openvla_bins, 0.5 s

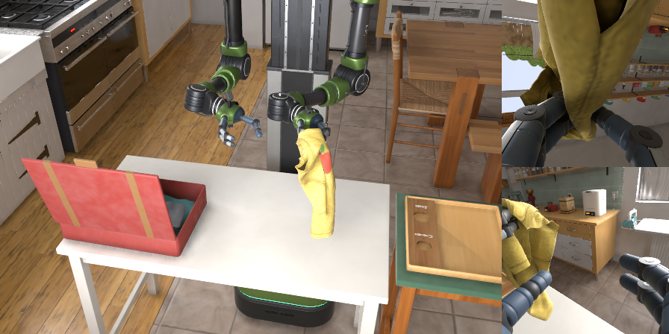R -18 -90 1603, 41 66 -63, -91 24 -34, 71, tips 0 -45 145, 12 43 146, -12 43 146. L 187 -80 1522, 12 52 -84, 99 -8 9, 0, tips 0 7 146, 12 -6 147, -12 -6 147. Base. Camera 1232, -1 -83 -56

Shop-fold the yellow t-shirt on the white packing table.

158 170 148 120 93 100 143 128 128 128 128 128 128 128 128 128 128 128 128 128 128 128 0 128 128 128 128 128 128 128 128 128 128 128 128
